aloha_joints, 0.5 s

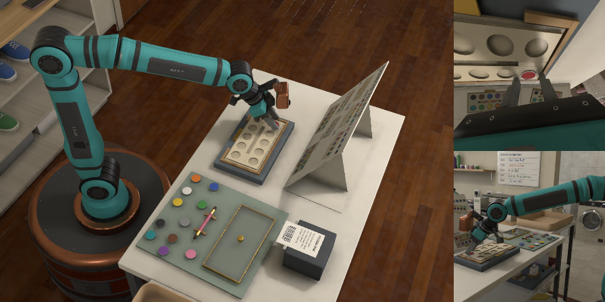R joints -53 -7 114 -6 40 11, 451 498 54, 39 40 -83, -72 69 0, 38. Camera 1304 -408 1328, -51 41 -76, 63 78 0
[-0.931, -0.128, 1.990, -0.109, 0.694, 0.186, 0.35]

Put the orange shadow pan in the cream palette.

[-0.845, -0.243, 2.041, -0.090, 0.751, 0.155, 0.35]
